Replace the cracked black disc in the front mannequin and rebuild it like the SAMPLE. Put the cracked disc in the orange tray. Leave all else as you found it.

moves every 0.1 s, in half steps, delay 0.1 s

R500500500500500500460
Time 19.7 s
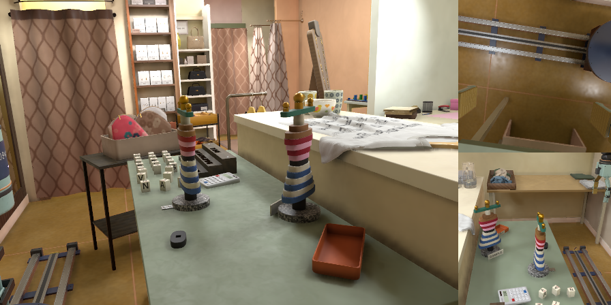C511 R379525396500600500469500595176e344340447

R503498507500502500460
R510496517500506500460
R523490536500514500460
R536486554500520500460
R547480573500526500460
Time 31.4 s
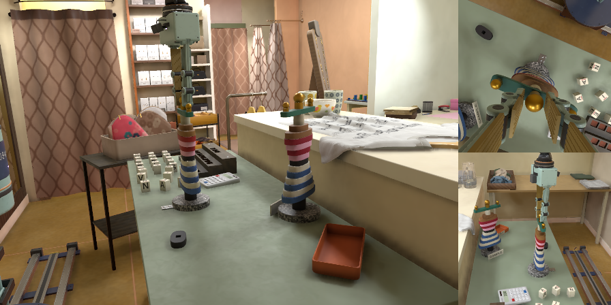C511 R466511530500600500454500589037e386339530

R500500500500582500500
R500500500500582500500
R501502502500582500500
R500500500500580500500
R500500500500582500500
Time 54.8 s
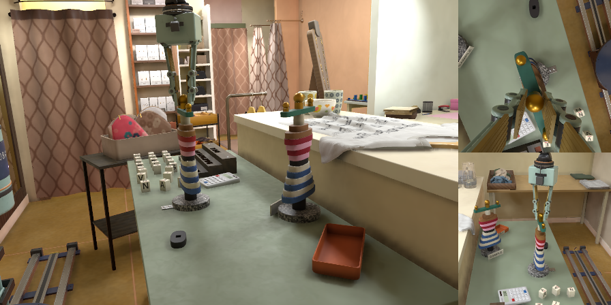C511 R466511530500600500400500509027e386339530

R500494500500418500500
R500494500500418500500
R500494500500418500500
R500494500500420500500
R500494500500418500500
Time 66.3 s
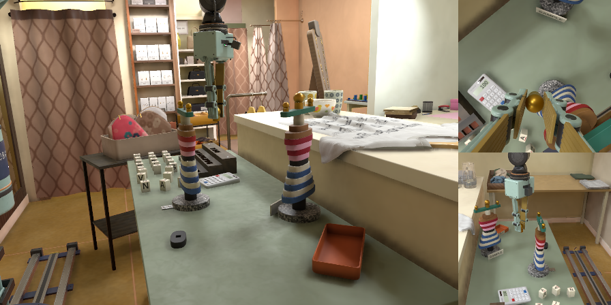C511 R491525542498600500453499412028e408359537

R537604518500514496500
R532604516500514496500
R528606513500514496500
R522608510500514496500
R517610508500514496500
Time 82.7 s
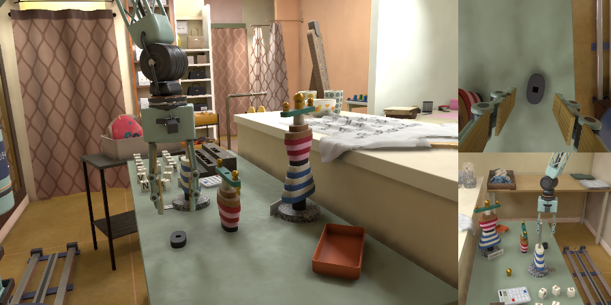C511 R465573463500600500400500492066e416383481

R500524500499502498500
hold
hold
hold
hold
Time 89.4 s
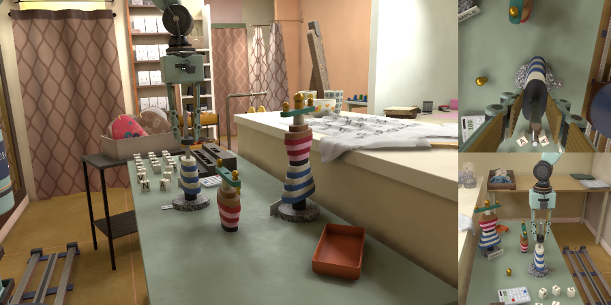C511 R466542530500600500405500469039e405356530

R500538500
R500522500
R500510500
R500506500
hold
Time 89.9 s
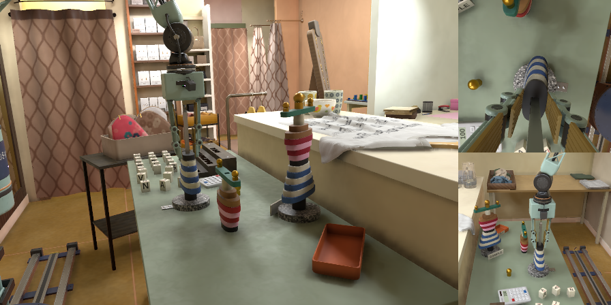C511 R466552530500600500405500469039e411362530

hold
R500500500500500500529
hold
hold
hold
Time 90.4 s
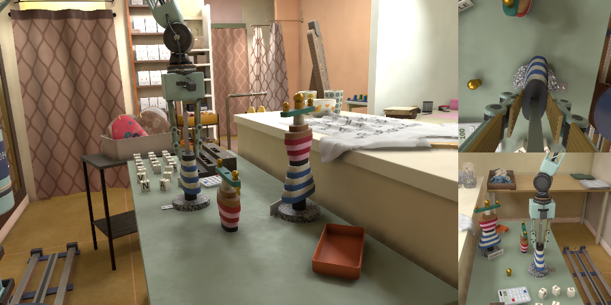C511 R466552530500600500405500469047e411363530

hold
hold
R500494500
R500482500
R500460500
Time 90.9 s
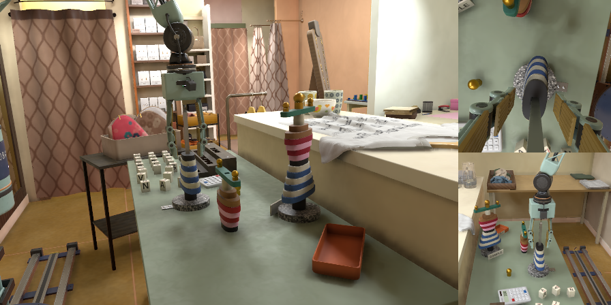C511 R466551530500600500405500469068e411362530

R500436500
R498414501
R498402501
R500396500
R500394500
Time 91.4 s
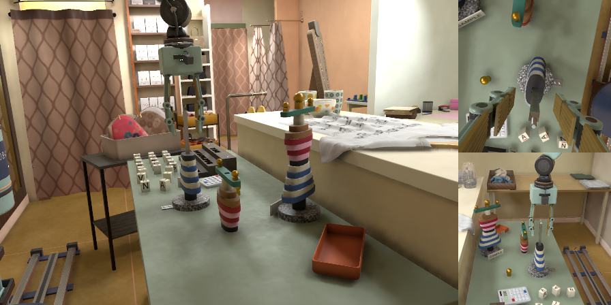C511 R466530530501600500405501469068e399350530

R502396499
R502398499
R506414495
R510440484
R521476470
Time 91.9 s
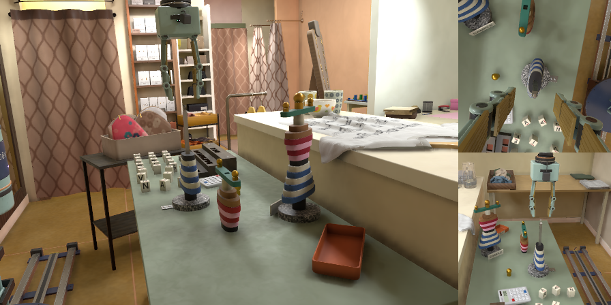C511 R466504529501600500405501469068e383336530

R530512455
R541542441
R546560432
R547564430
R546566428499502498500
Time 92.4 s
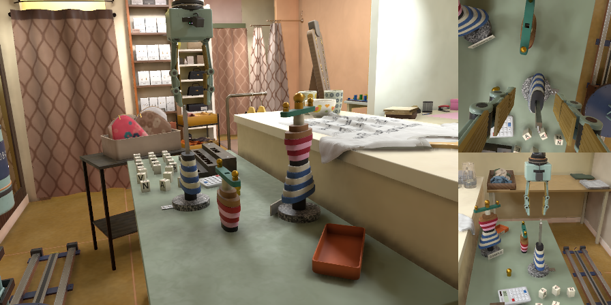C511 R476512515499600501405499469068e391343523

R548566427
R548566427
R547566430
R548566427
R547564430
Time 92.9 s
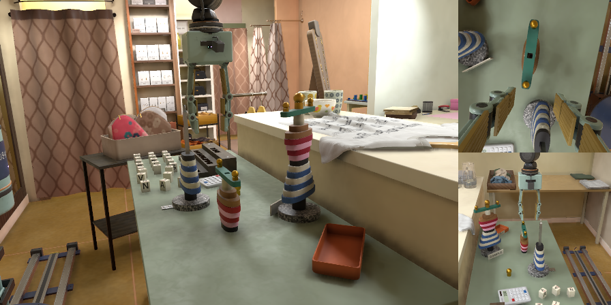C511 R488529496498600501405499470068e406359510

R541558437
R532546450
R521532466
R511516482
R506504493
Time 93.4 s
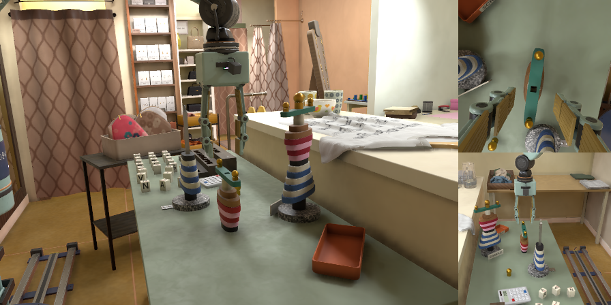C511 R497541483499600501405499470068e416373501

R502500499
hold
hold
R500514500
R500532500
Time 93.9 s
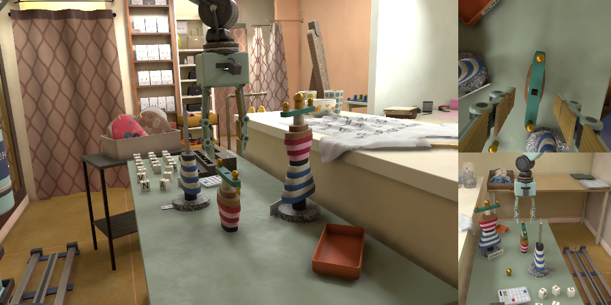C511 R497542482500600500405500470068e416373501

R500560500
R500582500
R500600500
R500610500
R500610500
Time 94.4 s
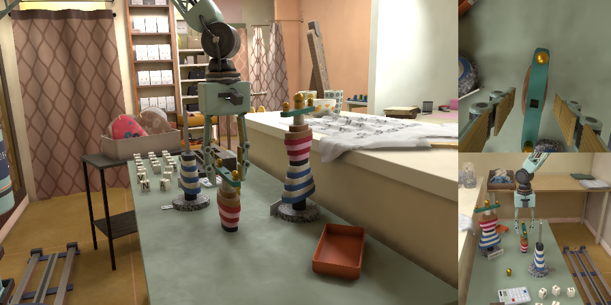C511 R497562482499600501405499470068e423384499

R502606499
R500592500
R498572501
R500548500
R500530500
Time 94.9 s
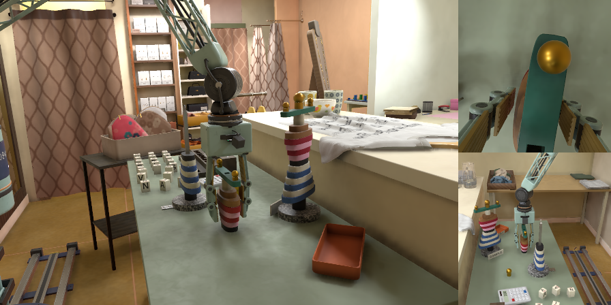C511 R497586482499600501405499470068e432403497

R502514499
R500506500
hold
hold
hold
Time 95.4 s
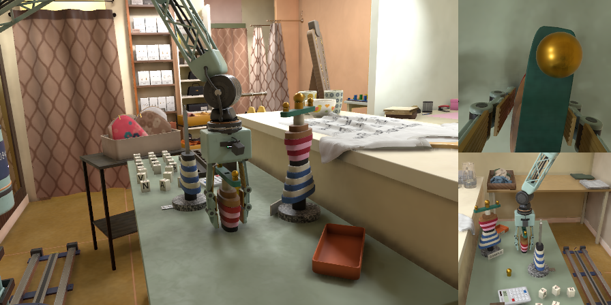C511 R497589482500600500405500470068e433406497

R500500500500500500460
R500500500500500500460
R500500500500500500460
R500500500500500500460
R500500500500500500460
R500500500500500500490
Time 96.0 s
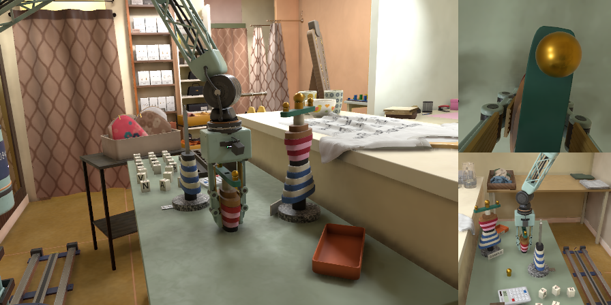C511 R497589482500600500405500470045e433406497

R500500500500500500490
R500500500500500500490
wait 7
R500492500
R500480500
R500458500
R500440500
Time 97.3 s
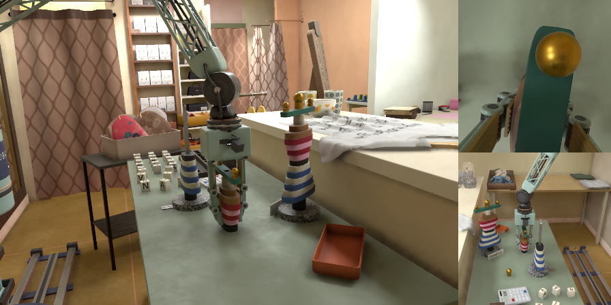C511 R497587482500600500405500470045e433405497

R500416500
R500402500
R501392502
R501388502
R500386500
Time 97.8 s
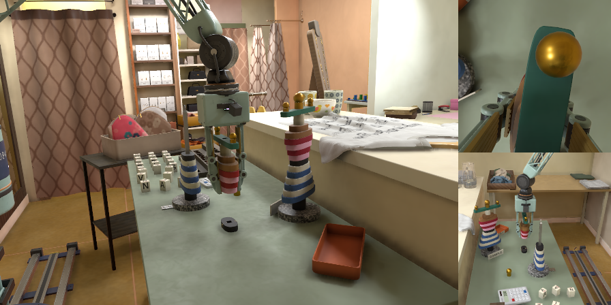C511 R497563482501600500405501470045e425388499

R498384501
R496386506
R493388512
R488390521
R481392531
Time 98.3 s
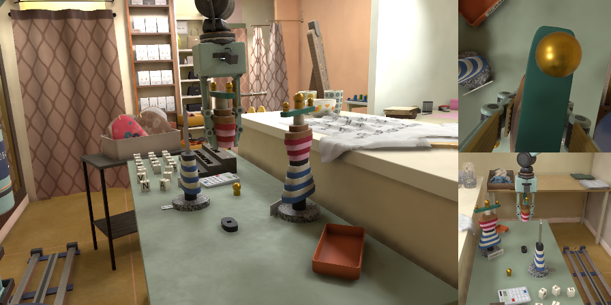C511 R496533484501600500405501470045e412368502

R474400543
R464410555
R454424568
R449438579
R445456585
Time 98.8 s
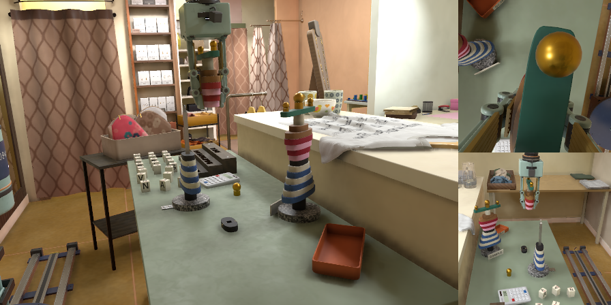C511 R486509498502600500405501470045e397350512

R441474591
R439488592
R442498589
R450504577
R460508561
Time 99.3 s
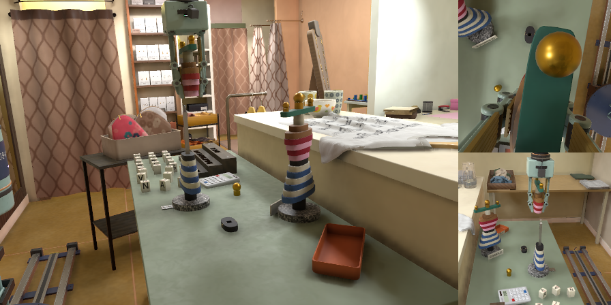C511 R471505522501600499405501470045e386338525

R471506542
R485504525
R493502510
R499500503
R500498500
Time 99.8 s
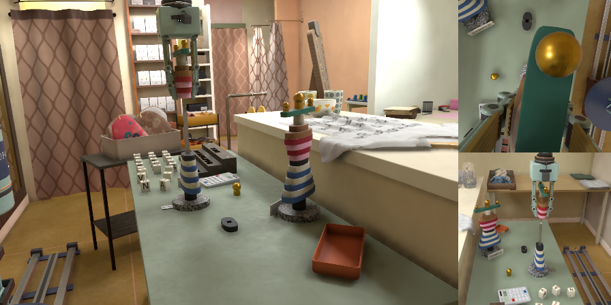C511 R466506530500600500405500470045e383337530

hold
R500500500
R500508500
R500518500
R500526500
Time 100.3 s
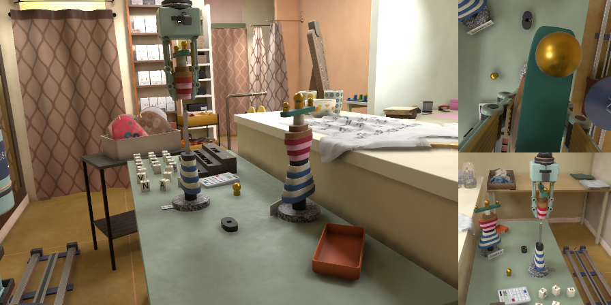C511 R466507530500600500405500470045e384337530

R500530500
R500532500
R500530500
R498530501
R498532501
